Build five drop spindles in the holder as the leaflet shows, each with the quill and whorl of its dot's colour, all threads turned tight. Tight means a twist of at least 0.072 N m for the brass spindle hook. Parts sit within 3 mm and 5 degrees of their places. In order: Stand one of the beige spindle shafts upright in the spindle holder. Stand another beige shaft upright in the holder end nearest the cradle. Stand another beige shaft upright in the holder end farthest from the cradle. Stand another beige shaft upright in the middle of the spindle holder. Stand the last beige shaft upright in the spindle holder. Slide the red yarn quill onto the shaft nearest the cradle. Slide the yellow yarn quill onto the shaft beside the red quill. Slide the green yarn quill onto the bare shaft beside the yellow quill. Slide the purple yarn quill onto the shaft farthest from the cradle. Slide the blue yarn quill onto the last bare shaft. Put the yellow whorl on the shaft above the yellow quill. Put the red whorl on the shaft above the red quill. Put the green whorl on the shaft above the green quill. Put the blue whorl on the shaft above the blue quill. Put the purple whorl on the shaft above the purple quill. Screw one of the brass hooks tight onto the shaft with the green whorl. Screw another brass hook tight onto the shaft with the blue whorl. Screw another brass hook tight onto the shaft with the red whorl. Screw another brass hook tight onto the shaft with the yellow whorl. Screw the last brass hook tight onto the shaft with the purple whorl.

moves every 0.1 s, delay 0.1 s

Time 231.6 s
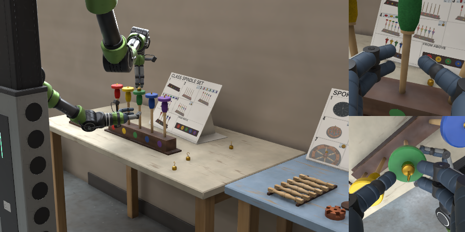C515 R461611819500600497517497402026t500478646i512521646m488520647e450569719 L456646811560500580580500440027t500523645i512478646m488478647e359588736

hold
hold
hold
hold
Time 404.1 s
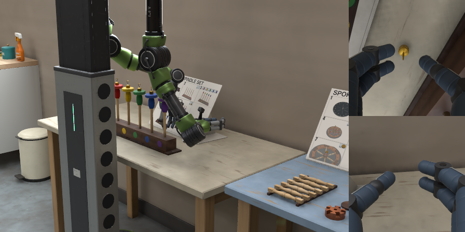C515 R550645771572500570570500428028t500477645i512522646m488522647e483572744 L494665821501600501446502416030t500524646i512477647m488477647e428569821

hold
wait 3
L497501502500496500500
L496505503500493500500
L494512505500489500500
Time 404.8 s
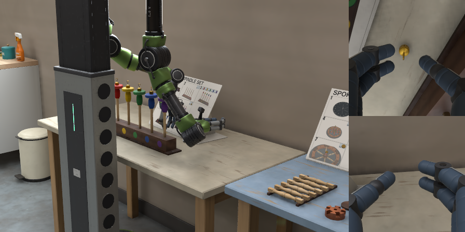C515 R550645771572500570570500428028t500477645i512522646m488522647e483572744 L494665822501600501448502415030t500524646i512477647m488477647e427569821

L494520505501488500500
L494525504501489499500
L496527503500492499500t500495500i500506500m500505500
L497523502t500494500m500506500
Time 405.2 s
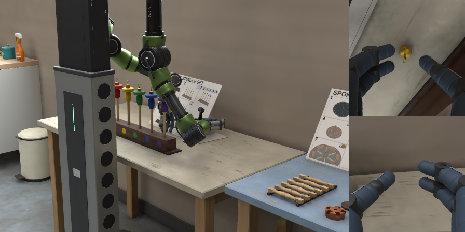C515 R550645771572500570570500428028t500477645i512522646m488522647e483572744 L492672823501600502459502409029t500524646i512477647m488477647e428569822

L498517501500498500500t500494500i500506500
L499509500t500494500i500507500m500506500
Lt500497500i500503500m500503500
Lt500495498i500505498m500504498
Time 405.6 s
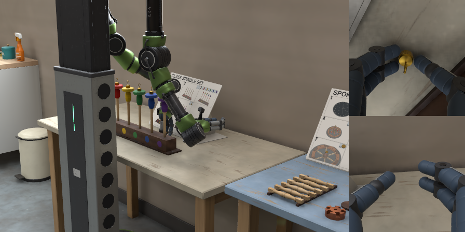C515 R550645771572500570570500428028t500477645i512522646m488522647e483572744 L492678824500600502462502408015t500517646i512485647m488484647e433567823

Lt500489496i500508497m500508497
Lt500485494i500512496m500511496
L500497500t500492497i500507498m500507498
L500487499
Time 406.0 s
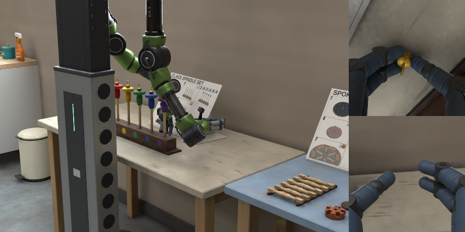C515 R550645771572500570570500428028t500477645i512522646m488522647e483572744 L492678824501600502462502408007t500512644i512488646m488487646e433567823

L500473499500499500500
L503457496500496500500
L507446494500491500500
L513440491500485500500t500492497i500507497m500508497
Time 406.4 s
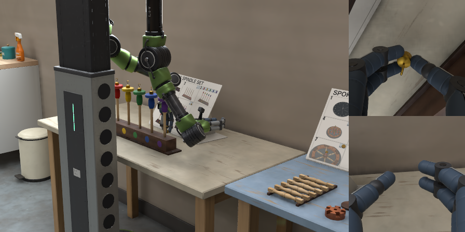C515 R550645771572500570570500428028t500477645i512522646m488522647e483572744 L493668823501600502464502407007t500512644i512488646m488487646e427569822

L518439489500481501500i500508497
L521441486500478501500
L522444485500477501500
L522447485501476501500
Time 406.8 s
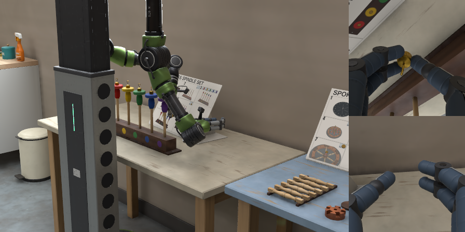C515 R550645771572500570570500428028t500477645i512522646m488522647e483572744 L499647819499600503486502401007t500512644i512488646m488487646e420571820

L522448485501477501500i500507497
L522449485501477500500
L522449486500477500500
L521450486500477500500
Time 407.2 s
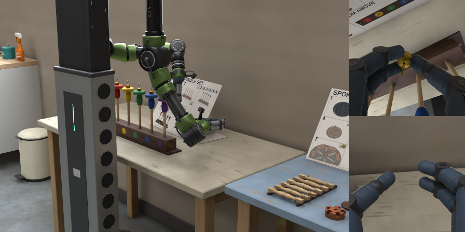C515 R550645771572500570570500428028t500477645i512522646m488522647e483572744 L507629814498600504514504401007t500512644i512488646m488487646e420571819

L522450486501477501500
L521451485501477501500
L521451486501477500500
L518456487501480500500
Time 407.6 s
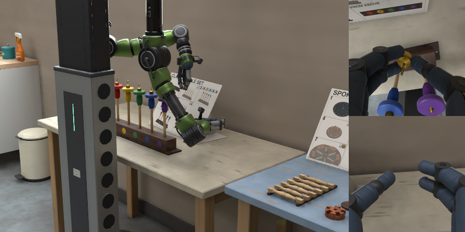C515 R550645771572500570570500428028t500477645i512522646m488522647e483572744 L515612810496600504541505409007t500512644i512488646m488487646e424570818

L516462489501483500500
L511472492501487500500
L507481495500491500500
L503489497
